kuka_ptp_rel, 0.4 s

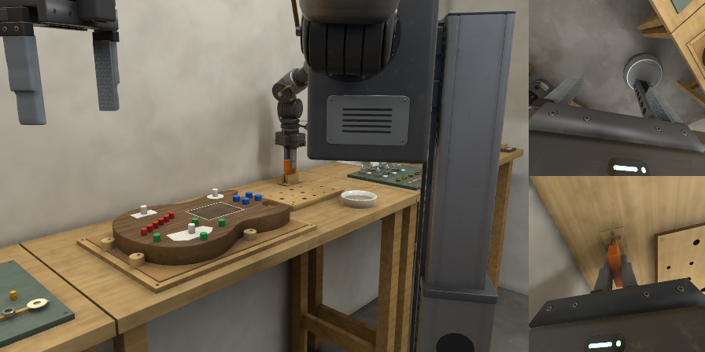R joints 88 77 -126 53 -58 21 14, 332 -779 71, -1 0 -100, -85 53 1, 15. L joints 3 132 6 131 -65 36 140, 322 460 403, 0 0 -100, 0 -100 0, 110. Torso joints 833. Base. Camera 33 863 443, 23 -94 -24, -97 -23 -1

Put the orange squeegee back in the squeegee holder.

R: PTP_REL {A1 -1.95, A2 -0.63, A3 0.03, A4 -0.72, A5 1.74, A6 0.92, A7 0.71}
R: GRIP(7.3)
L: PTP_REL {A1 -0.05, A2 0.03, A3 0.04, A4 -0.01, A5 0.02, A6 0.01, A7 0.04}
